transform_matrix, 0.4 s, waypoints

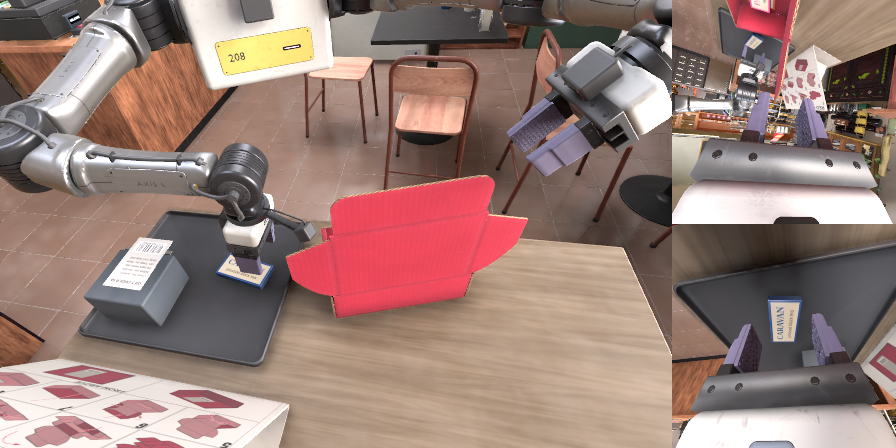R 488 -100 959, -4 -10 -99, 92 -40 0, 63. L 646 256 1195, -10 -70 -71, 99 -9 -5, 35. Camera 917 -16 1434, -68 10 -72, 23 97 -8
right matrix: 0.396 0.917 -0.040 0.488 0.912 -0.398 -0.098 -0.100 -0.106 0.003 -0.994 0.959; gripper: 0.063
left matrix: 0.029 0.995 -0.099 0.646 0.709 -0.090 -0.699 0.256 -0.705 -0.050 -0.708 1.195; gripper: 0.035

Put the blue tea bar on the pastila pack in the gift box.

right matrix: 0.580 0.812 -0.061 0.463 0.808 -0.583 -0.088 -0.147 -0.108 0.002 -0.994 0.941
left matrix: 0.029 0.995 -0.099 0.646 0.709 -0.091 -0.700 0.256 -0.705 -0.050 -0.708 1.195
